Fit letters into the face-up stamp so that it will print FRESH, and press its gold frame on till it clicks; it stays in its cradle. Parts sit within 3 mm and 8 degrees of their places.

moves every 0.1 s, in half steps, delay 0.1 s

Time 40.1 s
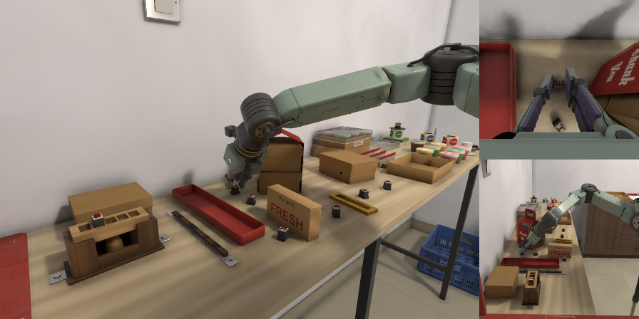C516 R497563418478577560584484551016e599497382

hold
hold
hold
hold
hold
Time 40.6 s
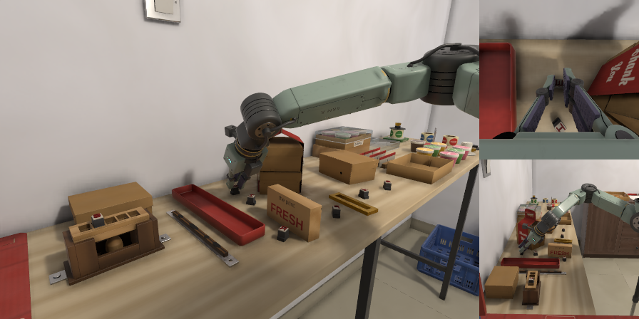C516 R497563418478577560584484552014e599497382

hold
R497476497
R493452493499496499500
R485428484497482497500
R475412471494468497500
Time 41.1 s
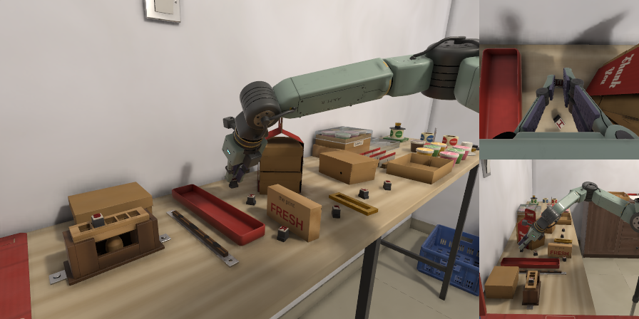C516 R495554416475578558581484557014e600493381

R461412448496454496500e514492497
R450424430500444494500e504506501
R443440418504438493500e490498499
R436452407508436491500e479494500
R435468402511434491500
